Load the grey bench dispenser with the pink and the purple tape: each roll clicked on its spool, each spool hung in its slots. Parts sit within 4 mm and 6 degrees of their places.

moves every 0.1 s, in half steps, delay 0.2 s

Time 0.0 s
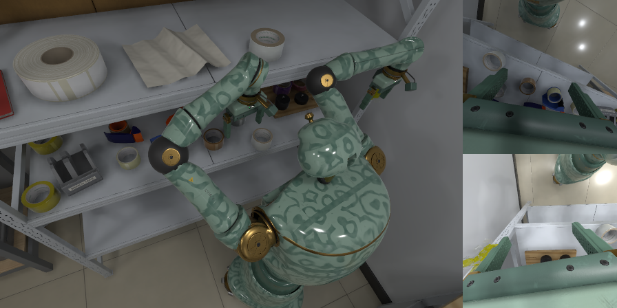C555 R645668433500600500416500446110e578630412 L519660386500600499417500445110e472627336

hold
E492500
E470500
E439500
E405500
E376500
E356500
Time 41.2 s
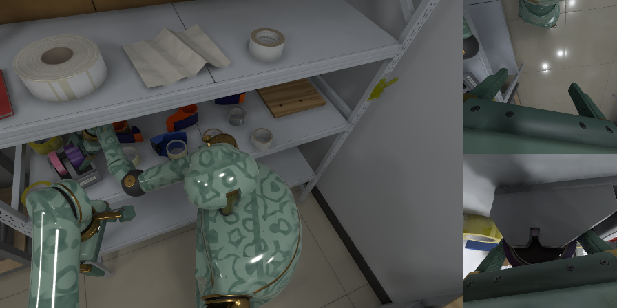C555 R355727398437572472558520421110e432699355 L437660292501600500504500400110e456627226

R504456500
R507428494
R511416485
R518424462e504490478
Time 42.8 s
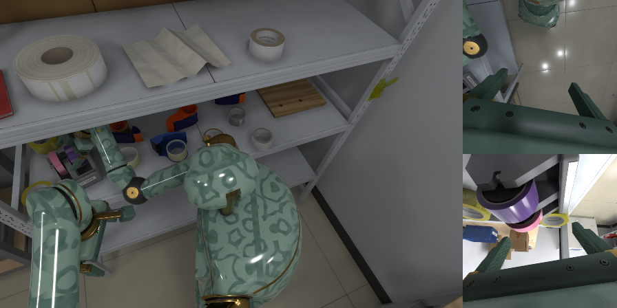C555 R361705384437572472558520421110e434699349 L437660292501600500504500400110e456627226

hold
hold
hold
hold
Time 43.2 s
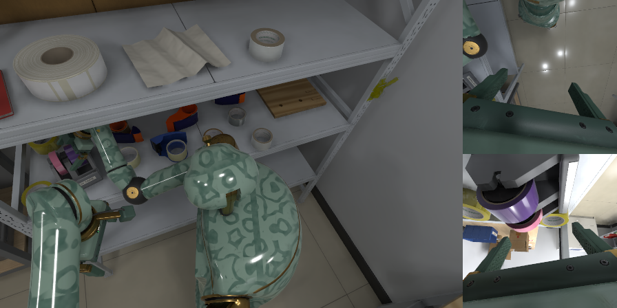C555 R361705384437572472558520421110e434699349 L437660292501600500504500400110e456627226

hold
hold
hold
hold
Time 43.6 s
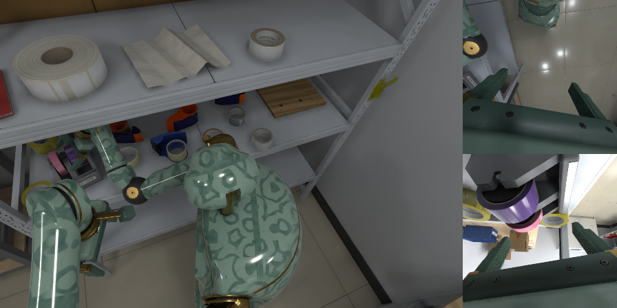C555 R361705384437572472558520421110e434699349 L437660292501600500504500400110e456627226

done
